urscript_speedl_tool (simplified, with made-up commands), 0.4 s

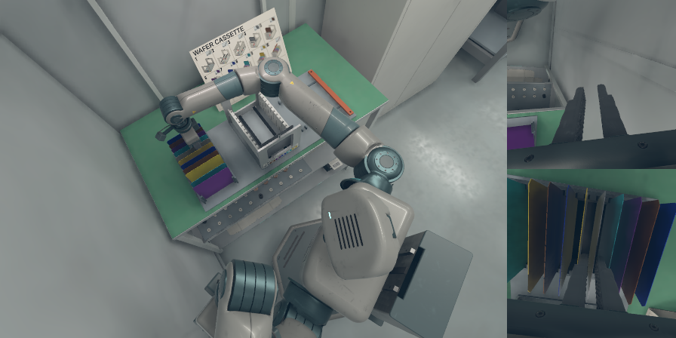R -336 937 484, 0 100 0, -54 0 84, 12. L -161 645 -63, -40 90 -18, -55 -39 -74, 20. Base. Camera 1948, -11 92 37, 99 12 0

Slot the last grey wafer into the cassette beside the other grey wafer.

right: speedl(in_tool([0.001, -0.001, 0.001, 0.00, -0.01, 0.00]), a=5)
right: rq_move(255)
left: speedl(in_tool([0.000, 0.000, 0.000, 0.00, 0.00, 0.00]), a=5)
left: rq_move(215)
set_base([0.000, 0.000, 0.000])
